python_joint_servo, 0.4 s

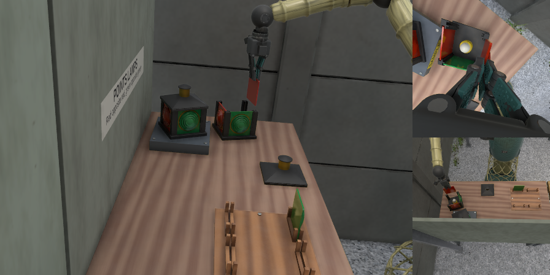R joints 151 44 18 93 -50 -72 82, 739 -482 1100, 0 0 -100, -92 -40 0, 3. Torso joints 592. Base. Camera 718 1209 1572, 10 -90 -41, -99 -15 8
arm.servo_j([2.642, 0.776, 0.308, 1.623, -0.872, -1.258, 1.427])
arm.gripper.move(0.003)
torso.move(0.592)
base.move(0.000, 0.000, 0.000)

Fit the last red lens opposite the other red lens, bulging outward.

arm.servo_j([2.635, 0.770, 0.301, 1.634, -0.878, -1.242, 1.436])
arm.gripper.move(0.000)
